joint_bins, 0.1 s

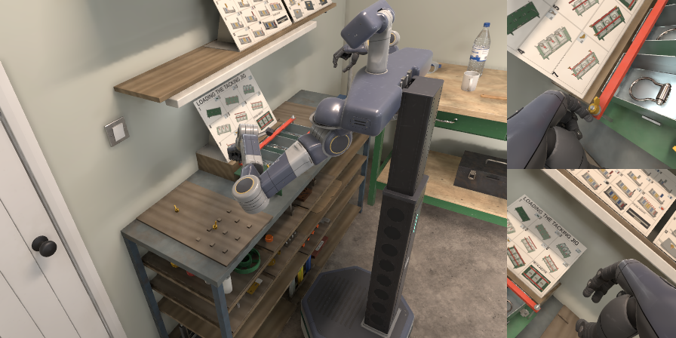R joints 96 54 -21 112 95 -99 -19, 330 -429 398, 47 13 -87, 85 23 48, 30, tips 15 24 125, 24 69 125, 6 69 125, -10 40 66, -21 40 59. L joints 55 67 -89 106 55 -62 23, 490 137 154, -1 0 -100, -87 49 1, 48, tips 15 -2 125, 16 -86 126, 7 -43 74, -10 -40 66, -21 -39 60. Torso joints 666. Base. Camera -337 1158 1038, 50 -65 -57, -82 -56 -7

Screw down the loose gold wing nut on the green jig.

128 128 128 128 128 128 128 80 128 128 128 128 128 128 128 128 128 128 128 128 128 128 128 128 128 128 128 128 128 128 134 128 128 128 128 127 128 128 128 128 128 128 128 128 128 128 128 128 128 128
